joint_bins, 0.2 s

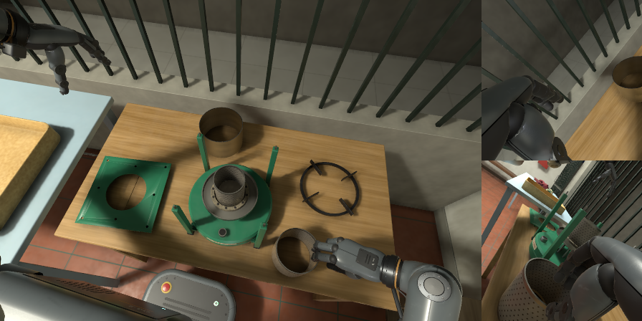R joints -33 57 42 118 126 -92 -69, 322 -391 859, 6 34 -94, 24 91 35, 28, tips 17 25 124, 26 69 125, 6 69 125, -13 40 66. L joints 47 74 -6 120 82 -95 32, 534 269 1106, 0 0 -100, -97 26 0, 96, tips 17 13 122, 29 -106 123, 6 -107 125, -18 -107 121. Torso joints 536. Base. Camera 180 -206 1520, 48 12 -87, 26 -96 1

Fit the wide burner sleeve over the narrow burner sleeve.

128 125 120 126 122 130 123 68 128 130 128 128 126 128 128 127 128 128 128 128 128 128 128 128 128 128 128 255 128 128 128 128 128 128 128 128 128 128 128 128 128 128 128 128
